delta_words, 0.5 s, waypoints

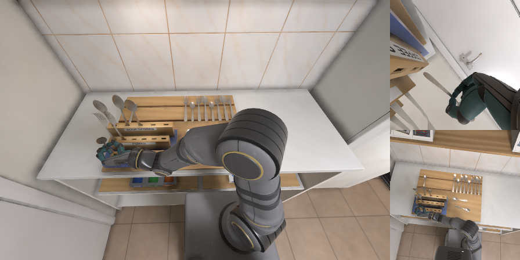R -301 436 269, -67 -10 73, -74 1 -67, 0, tips 15 31 90, 16 45 92, 6 37 55. Base. Head -2 53. Camera 595, 0 80 60, 100 0 0

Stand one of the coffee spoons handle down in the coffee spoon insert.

R left 1 down 1 away 3 tipnear 3 cw 13 tipright 1 open 1t500503499i500497498m500500500 B500500500
